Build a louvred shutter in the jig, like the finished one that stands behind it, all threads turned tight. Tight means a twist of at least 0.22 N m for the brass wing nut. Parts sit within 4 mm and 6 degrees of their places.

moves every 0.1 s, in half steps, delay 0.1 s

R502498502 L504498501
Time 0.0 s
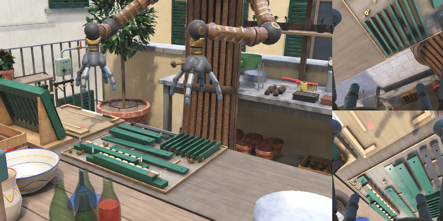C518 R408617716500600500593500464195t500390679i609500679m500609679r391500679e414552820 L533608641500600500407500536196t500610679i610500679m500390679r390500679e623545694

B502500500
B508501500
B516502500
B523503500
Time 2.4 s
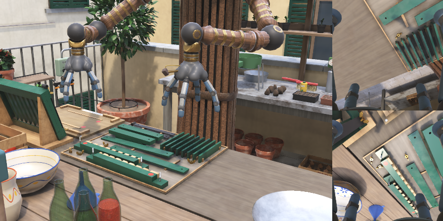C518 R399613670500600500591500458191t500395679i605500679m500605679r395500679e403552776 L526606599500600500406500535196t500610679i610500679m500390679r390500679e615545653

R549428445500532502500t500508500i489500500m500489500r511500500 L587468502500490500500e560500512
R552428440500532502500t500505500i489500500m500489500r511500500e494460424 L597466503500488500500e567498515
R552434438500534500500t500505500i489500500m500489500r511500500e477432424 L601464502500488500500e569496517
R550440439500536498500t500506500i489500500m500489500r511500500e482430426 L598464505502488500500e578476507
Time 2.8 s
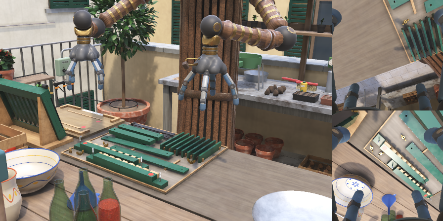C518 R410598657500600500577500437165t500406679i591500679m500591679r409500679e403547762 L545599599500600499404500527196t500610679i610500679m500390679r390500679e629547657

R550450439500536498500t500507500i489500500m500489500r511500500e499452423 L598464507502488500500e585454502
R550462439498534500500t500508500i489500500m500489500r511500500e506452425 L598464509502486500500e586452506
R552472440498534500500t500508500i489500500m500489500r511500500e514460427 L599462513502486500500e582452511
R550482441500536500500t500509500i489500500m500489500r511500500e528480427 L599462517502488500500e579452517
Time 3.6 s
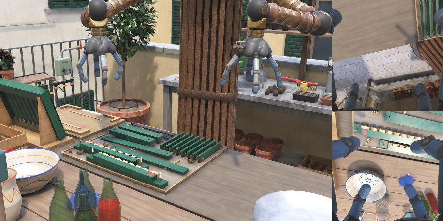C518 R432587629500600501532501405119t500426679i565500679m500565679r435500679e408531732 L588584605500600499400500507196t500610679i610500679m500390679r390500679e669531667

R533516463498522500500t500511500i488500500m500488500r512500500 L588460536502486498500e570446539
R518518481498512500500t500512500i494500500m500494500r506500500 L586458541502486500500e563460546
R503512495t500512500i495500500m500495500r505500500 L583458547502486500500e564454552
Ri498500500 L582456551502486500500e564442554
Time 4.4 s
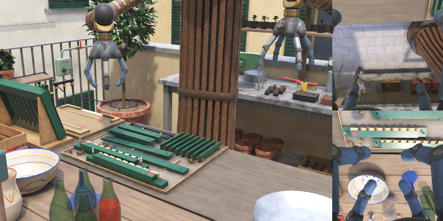C518 R438591621500600500518500402080t500446678i546500678m500546678r454500678e416532723 L623567623500600499401500487196t500610679i610500679m500390679r390500679e699513694

Rt500502500i503500500m500503500r497500500 L569456563502484500500e542450573
L566456566502486500500e532472574
Ri509500502m500509502r491500502 L559460561502486500500e526482569
L549466550502488500500
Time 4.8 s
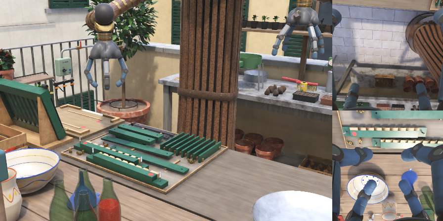C518 R439591621500600500518500402078t500450678i548500678m500548678r452500678e416532723 L641557638500600499403500474196t500610679i610500679m500390679r390500679e710503713

L533476536502492500500
L519486522
L507492509
hold
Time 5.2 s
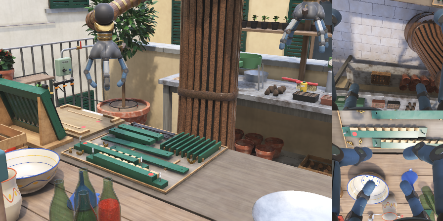C518 R439591621500600500518500402081t500449679i551500679m500550679r450500679e416532722 L648552644499600500405499470196t500610679i610500679m500390679r390500679e713501724

hold
L499498504500498498500
L499498506
hold
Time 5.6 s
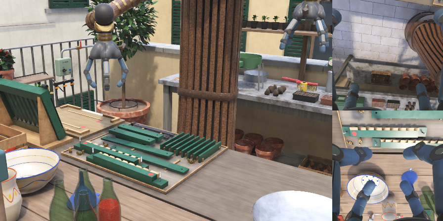C518 R439591621500600500518500402081t500449679i551500679m500550679r450500679e416532722 L648552644500600500405500469196t500610679i610500679m500390679r390500679e713500724

hold
hold
R499498504 L497498505
R497498506
L497496506
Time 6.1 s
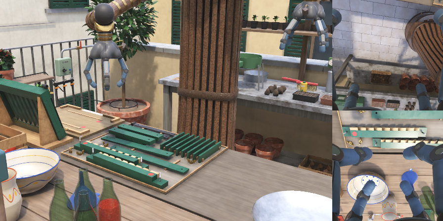C518 R439591621500600500518500402081t500449679i551500679m500550679r450500679e416532723 L648552644500600500405500469196t500610679i610500679m500390679r390500679e713500724

hold
hold
hold
R499500504 L500500502
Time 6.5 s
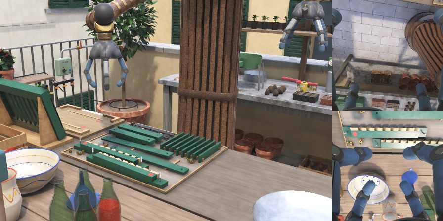C518 R438591621500600500518500402081t500449679i551500679m500550679r450500679e416532723 L648552645500600500405500469196t500610679i610500679m500390679r390500679e713500724

R499506504e503506495 L498506502e499506492
R499514504e503516495 L499514504e499514492
R499522504e503524495 L499522504e499524494
R498530502e503530495 L498530502e499534492
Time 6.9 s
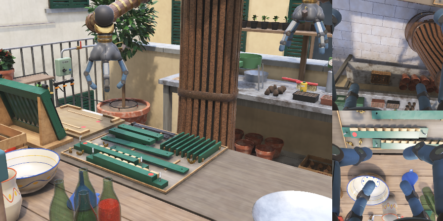C518 R438593622500600500518500402081t500449679i551500679m500550679r450500679e416534723 L648555645500600500405500469196t500610679i610500679m500390679r390500679e713502724

R498538502e503538495 L498538502e499540492
R501546504e503544495 L499544504e499546494
R501552504e506546497 L499550504e497550494
R499546504e506542497 L499544504e497546494
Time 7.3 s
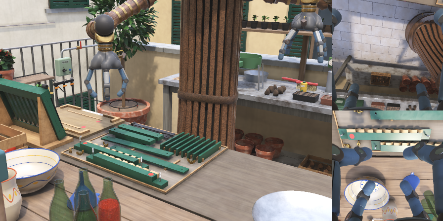C518 R439603622500600500518500402081t500449679i551500679m500550679r450500679e416543723 L648564645500600500405500469196t500610679i610500679m500390679r390500679e713511724

R498538502e503536495 L499538504e499538494
R498536502e501536496 L499536504e499538492
R499538504e503540495 L499538504e499542492
R499540504e503540495 L498538502e499542492
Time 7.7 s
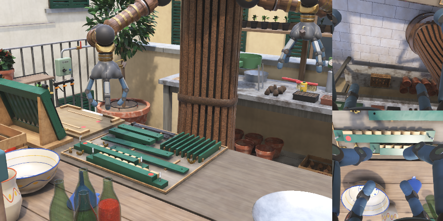C518 R438612621500600500518500402081t500449679i551500679m500550679r450500679e416552723 L648573645500600500405500469196t500610679i610500679m500390679r390500679e713520724

R498542502e503540495 L498540502e499542492
R498542502e503542495 L498540502e499542494
R500538502e503540495 L499538504e499542494
R501538504e503540495 L499538504e499542494
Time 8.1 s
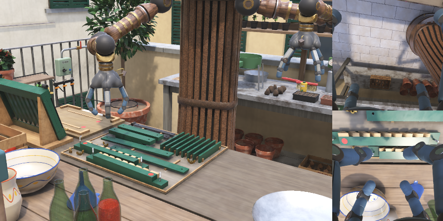C518 R438622621500600500518500402081t500449679i551500679m500550679r450500679e416561723 L648583645500600500405500469196t500610679i610500679m500390679r390500679e713530724

R499538504e501538496 L499538504e499540494
R499540504e501540496 L499538504e499542492
R498540502e503542495 L498540502e499544492
R498542502e503542495 L498542502e499544492
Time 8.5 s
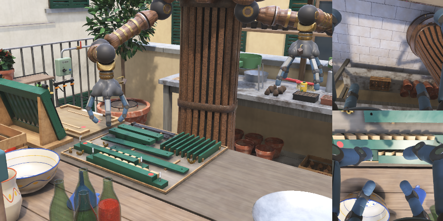C518 R438631622500600500518500402081t500449679i551500679m500550679r450500679e416571723 L648593645500600500405500469196t500610679i610500679m500390679r390500679e713539724

R498544502e503544495 L498544502e499544494
R498542502e503544495 L499542504e499544494
R501542504e503542495 L499540504e499544494
R501542504e504540497 L499540504e499544494
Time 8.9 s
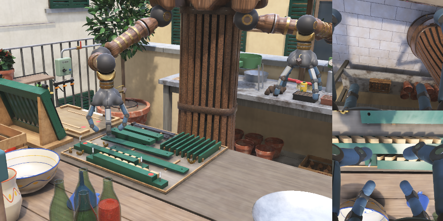C518 R438641621500600500518500402081t500449679i551500679m500550679r450500679e416581723 L648603645500600500405500469196t500610679i610500679m500390679r390500679e713549724

R498538502e504538497 L498536502e499540494
R498534502e501536496 L498534502e499538492
R498540502e501540496 L498540502e499542494
R499542504e504544497 L499542504e499544494
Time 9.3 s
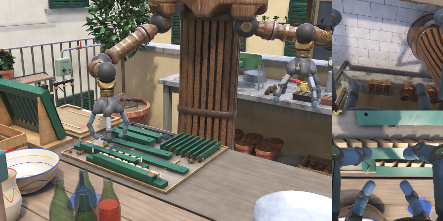C518 R438650621500600500518500402081t500449679i551500679m500550679r450500679e416589723 L648611645500600500405500469196t500610679i610500679m500390679r390500679e713558724

R501538504e504540497 L499536504e499540494
R500528502e501532496 L498528502e499534492
R498520502e499526494 L498520502e499526492
R498510502 L498510502
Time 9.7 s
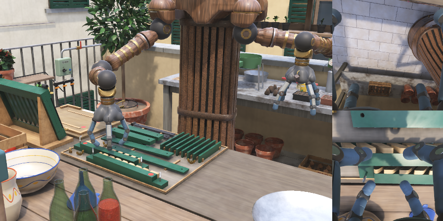C518 R438658622500600500518500402081t500449679i551500679m500550679r450500679e416598723 L648619645500600500405500469196t500610679i610500679m500390679r390500679e713566724

hold
hold
hold
hold
R501502506505502495500
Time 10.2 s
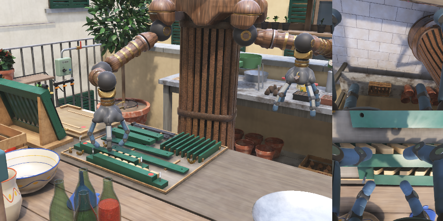C518 R438659622500600500518500402081t500449679i551500679m500550679r450500679e416600723 L648620645500600500405500469196t500610679i610500679m500390679r390500679e713568724

R501504508511502490500
R504504512518500485500
R506504513526500482500
R504504512522500485500
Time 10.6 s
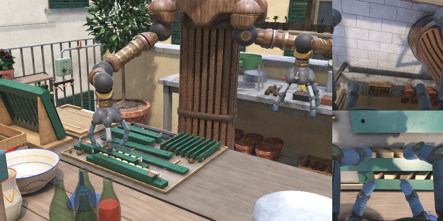C518 R439660623507599509517507402081t500449679i551500679m500550679r450500679e418599720 L648620645500600500405500469196t500610679i610500679m500390679r390500679e713568724

R503504510515500490500
R501508506
R499512504502500498500
R499512504
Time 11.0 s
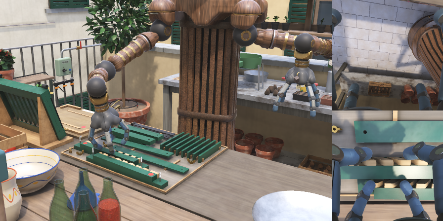C518 R440661625515597521518518403081t500449679i551500679m500550679r450500679e422597715 L648620645500600500405500469196t500610679i610500679m500390679r390500679e713568724

R501510504
R500506502
R501506504
R503506508r499501501
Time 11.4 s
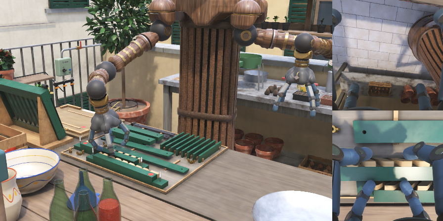C518 R440663625515597521518518403081t500449679i551500679m500550678r450499678e422598715 L648620645500600500405500469196t500610679i610500679m500390679r390500679e713568724

R508506513
R510506517m500501501r499501501
R511508519
R511508519r501498501
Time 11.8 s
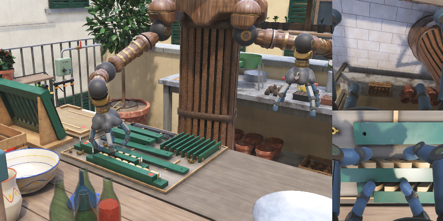C518 R441663626514597520518517403082t500449679i551500679m499551679r448502678e421599716 L648620645500600500405500469196t500610679i610500679m500390679r390500679e713568724

R511510519m502499501r502497501
hold
R501510508502500498500m502500500r500497501
R499508504495500505500 L498498502
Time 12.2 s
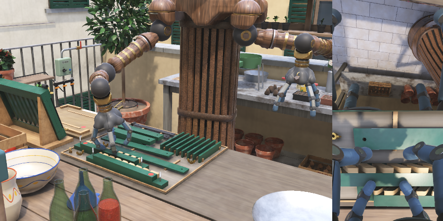C518 R443663628514597519518517403081t500449679i551500679m499550679r450501679e420601718 L648620645500600500405500469196t500610679i610500679m500390679r390500679e713568724

R498508502485500510500e485510522
R498508502478502513500m501502501
R496512503476502515500r496501501
R499518504484500512500m500502501
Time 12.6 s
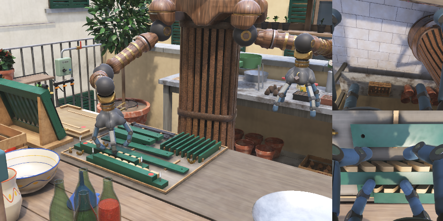C518 R443664628508599511517510402080t500449679i551500679m501549678r452498679e417604724 L648620645500600500405500469196t500610679i610500679m500390679r390500679e713568724

R501522504491500505500m499502501r495502501
R498528502496500503500m498503501
R498534502r494503502
R498534502m496504502r493505503
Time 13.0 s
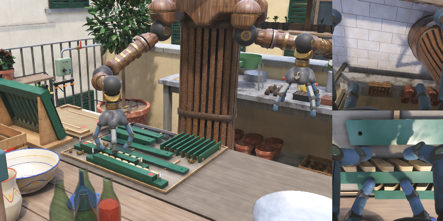C518 R442665627499600498516498401080t500449679i551500679m503549678r452497677e416607729 L648620645500600500405500469196t500610679i610500679m500390679r390500679e713568724

Rr492506504
Rm495506503r491507504
Rm494506504r491508505
R499530504m494507504r490508505
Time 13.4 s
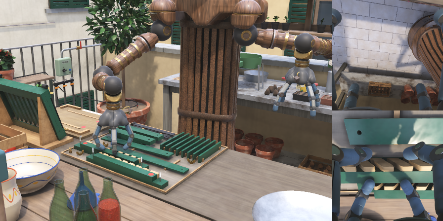C518 R442666627498600497516497401079t500449679i551500679m503548677r453496677e416607729 L648620645500600500405500469196t500610679i610500679m500390679r390500679e713568723

R499520504m493507504r489509505
R496506501m493508504r488510505
R488486488m493507503
R480470474r490507503
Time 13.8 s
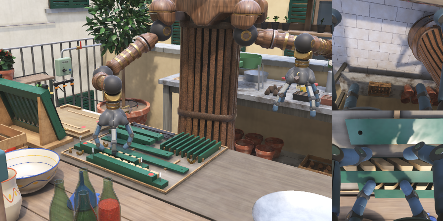C518 R442665627499600498517498401083t500449679i551500679m498552680r448502680e415607729 L648620645500600500405500469196t500610679i610500679m500390679r390500679e713568723

R481466476504498497500m501500500r498500500e502462469
R488472484m504496498r506495497e501468476
R493484495r507494497
R498494500r506496498
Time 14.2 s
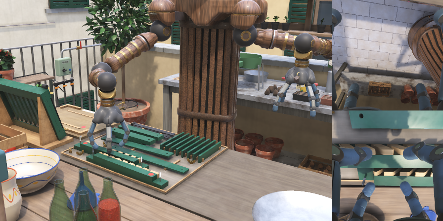C518 R439660622500600500517500402085t500449679i551500679m498554681r443504681e416601723 L648620644500600500405500469196t500610679i610500679m500390679r390500679e713568724

R498500502
hold
hold
hold
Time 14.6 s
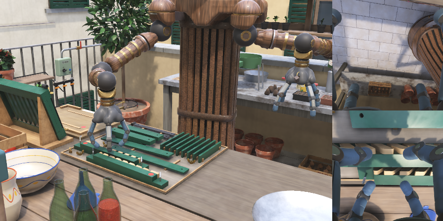C518 R438659622500600500517500402083t500449679i551500679m500552679r449500679e416600723 L648620645500600500405500469196t500610679i610500679m500390679r390500679e713568724

R501500506504500497500
R501502508511500492500
R504504512520500485500
R508504513526500480500
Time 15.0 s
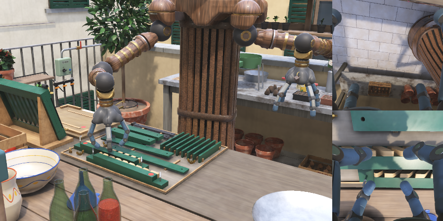C518 R439659622503600504517504402083t500449679i551500679m500552679r449500679e417600721 L648620645500600500405500469196t500610679i610500679m500390679r390500679e713568724

R506504511522500485500
R501504510515502490500
R501506508
R501510506502500498500
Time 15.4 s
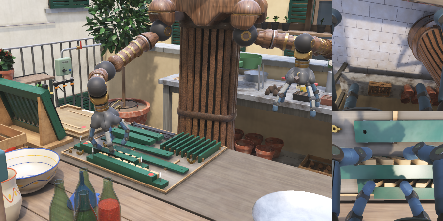C518 R441661625514597520518518403083t500449679i551500679m500552679r449500679e421597715 L648620645500600500405500469196t500610679i610500679m500390679r390500679e713568724

R499512504
R498510502
R500506502
R501506504m500499500
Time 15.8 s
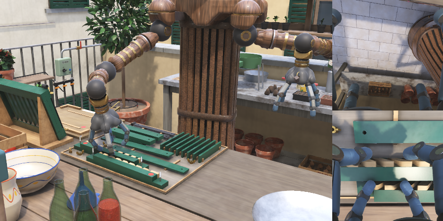C518 R440663625515597521518518403082t500449679i551500679m500551679r450500679e422598715 L648620645500600500405500469196t500610679i610500679m500390679r390500679e713568724

R503506508
R508506513
R510506517
R511506519m501499500
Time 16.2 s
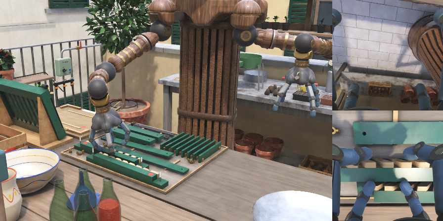C518 R441663626514597520518517403082t500449679i551500679m499551679r448501679e422599716 L648620645500600500405500469196t500610679i610500679m500390679r390500679e713568724

R511508519r501498500e497500505
R511508519m502500500e492494503
Rr500497501
R501506506500500498500
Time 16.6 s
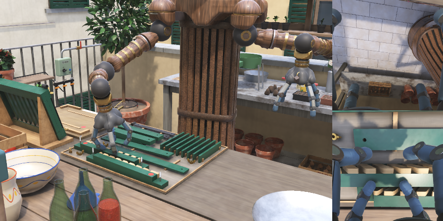C518 R443663628514597520518517403081t500449679i551500679m500550678r450501678e419599718 L648620645500600500405500469196t500610679i610500679m500390679r390500679e713568724

R498504502493500505500e489496510
R496504503483500510500
R496506503478500515500m500502501
R498510502478500515500m499502501r498500501
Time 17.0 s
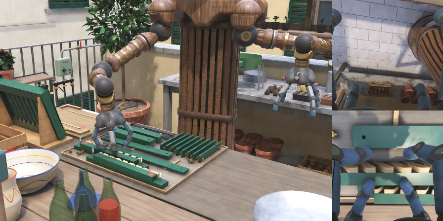C518 R443664628508599511517510402081t500449679i551500679m501550678r451498679e416599721 L648620645500600500405500469196t500610679i610500679m500390679r390500679e713568724

R500516502483500510500e489512524
R500522502489500506500r498501501
R498528502m498503501r497502501
R498532502r496503502
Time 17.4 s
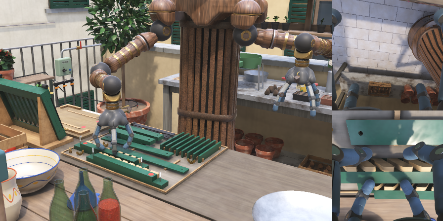C518 R442665628499600498517499402080t500449679i551500679m502549678r451497678e413602728 L648620645500600500405500469196t500610679i610500679m500390679r390500679e713568724

R498532502r496504502
Rm496505502r495505503
Rm495506503r494506504
Rm494506503r494507504
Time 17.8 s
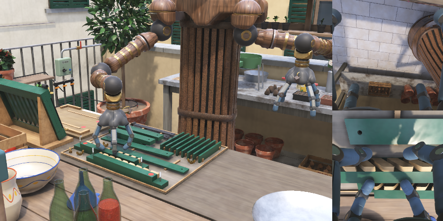C518 R442666627498600497517497402079t500449679i551500679m503548677r452496677e413603729 L648620645500600500405500469196t500610679i610500679m500390679r390500679e713568723

R499528504m494507503r493508504
R499518504m493507503r493509504
R498504500m493507504r492509505
R488484488m493507504r492509504
R480468474
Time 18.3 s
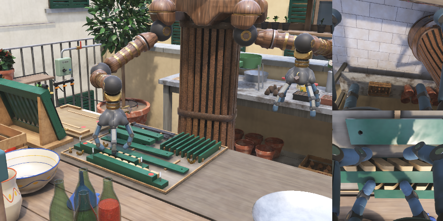C518 R442665627499600498517499401084t500449679i551500679m498553680r449501680e413603728 L648620645500600500405500469196t500610679i610500679m500390679r390500679e713568723

R480466474m501499500r499500500
R486474484m504496498r504495498
R493486495500500500500m504495497
R498494500m503497498r504496498
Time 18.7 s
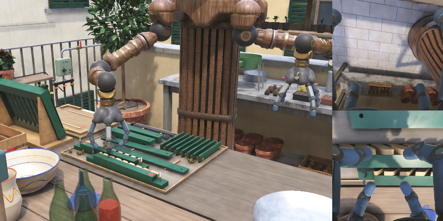C518 R438659621500600500517500401084t500449679i551500679m498553680r447503680e414598723 L648620645500600500405500469196t500610679i610500679m500390679r390500679e713568724

hold
R498500502
hold
hold
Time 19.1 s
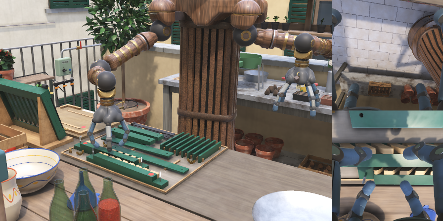C518 R438659621500600500517500401082t500449679i551500679m500551679r449500679e414598723 L648620645500600500405500469196t500610679i610500679m500390679r390500679e713568724

R486496514
R471494526e483498521
R449492543e469498539
R430488560e461502554
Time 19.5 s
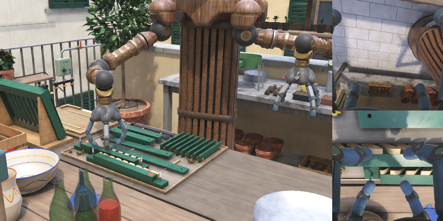C518 R434658625500600500517500402082t500449679i551500679m500551679r449500679e412598726 L648620645500600500405500469196t500610679i610500679m500390679r390500679e713568724

R421486568e458502562
R422490567e462502562
R437516553e477512552
R455544539e493520535
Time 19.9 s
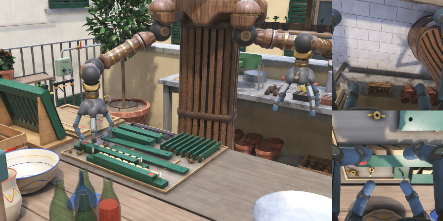C518 R419656637500600499517499401082t500449679i551500679m500551679r449500679e402598740 L648620645500600500405500469196t500610679i610500679m500390679r390500679e713568724

R476552519
R491544507
R500536502
R500526502
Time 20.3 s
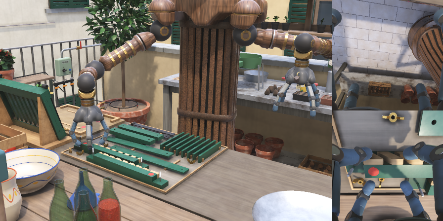C518 R413667642501600500517500401082t500449679i551500679m500551679r449500679e402603746 L648620645500600500405500469196t500610679i610500679m500390679r390500679e713568724

R501514504
hold
hold
hold
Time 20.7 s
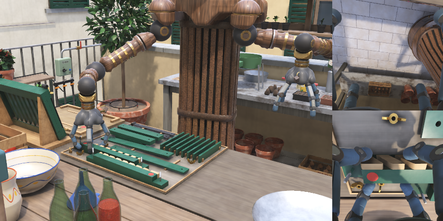C518 R413670643500600500517500401082t500449679i551500679m500551679r449500679e403605746 L648620645500600500405500469196t500610679i610500679m500390679r390500679e713568724

Rt500504500i496500500m500495500r505500500
hold
Rt500504500i496500500r505500500
Rt500504500i496500500m500495500r505500500
Rt500504500i496500500m500495500r505500500
Rt500504500i496500500r505500500
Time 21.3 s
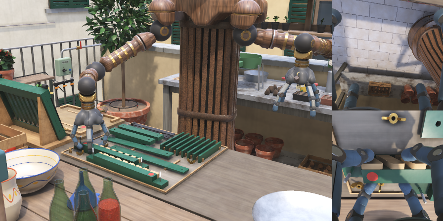C518 R413670642500600500517500401072t500454679i546500679m500546679r455500679e403605746 L648620645500600500405500469196t500610679i610500679m500390679r390500679e713568724

Rt500499500i496500500m500501500r500500499
Rt500499500i496500500m500501500
Ri499500500r499500500
Rt500509497i489500496m500487496r514500496
Rt500518494i478500491m500475491r526500491
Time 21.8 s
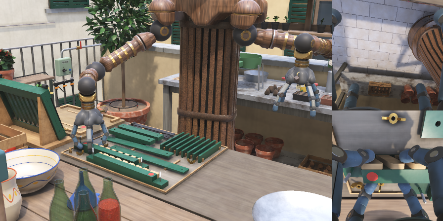C518 R413670642500600500517500401070t500455679i542500679m500545679r455500679e403605746 L648620645500600500405500469196t500610679i610500679m500390679r390500679e713568724

Rt500523491i469500485m501467485r534499485
Rm503472487r529496487
Rt500520491i473504487m507475488r526492488
R503496508i474506487m509477489r525489488
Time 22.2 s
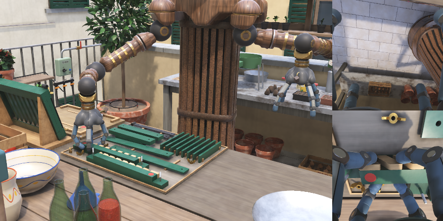C518 R413670642500600500517500401056t500460678i537496677m495536676r464506677e403605746 L648620645500600500405500469196t500610679i610500679m500390679r390500679e713568724

R508496515500498500500r525488488
R511496521i474507487m510477489r525487488
R513496522500496500500
R509498519i474508487m512477489r525485487
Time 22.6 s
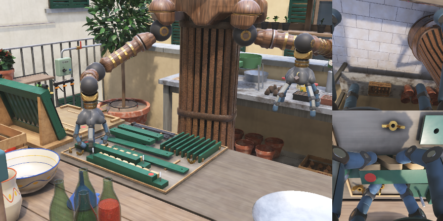C518 R415670645499600500517500402056t500460678i537497677m495536676r464506677e403606748 L648620645500600500405500469196t500610679i610500679m500390679r390500679e713568724

R503498510500498498500
Ri473509487m513477489r525484488
Rt500520491r524483488
hold
